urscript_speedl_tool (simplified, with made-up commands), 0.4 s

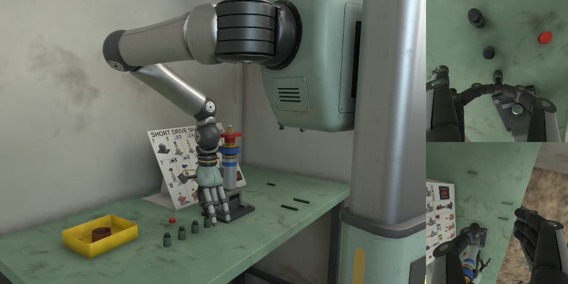R 302 144 1264, 0 100 0, 90 0 -43, 63, tips 0 -41 144, 23 40 146, 0 40 146, -23 39 147. L -15 373 978, 0 100 0, -46 1 89, 9, tips 0 16 129, 23 -89 140, 0 -10 131, -23 -83 143. Base. Camera 423, 0 16 99, 100 0 0

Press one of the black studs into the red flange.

right: speedl(in_tool([0.000, 0.000, 0.000, 0.00, 0.00, 0.00]), a=5)
right: rq_move(126)
right: set_thumb([0.000, 0.000, 0.000])
right: set_index([0.000, 0.000, 0.000])
right: set_middle([0.000, 0.000, 0.000])
right: set_ring([0.000, 0.000, 0.000])
left: speedl(in_tool([-0.003, 0.004, -0.153, 0.01, 0.00, -0.26]), a=5)
left: rq_move(255)
left: set_thumb([0.000, 0.000, 0.000])
left: set_index([0.000, 0.008, 0.003])
left: set_middle([0.000, 0.000, 0.000])
left: set_ring([0.000, 0.010, 0.004])
set_base([0.000, 0.000, 0.000])
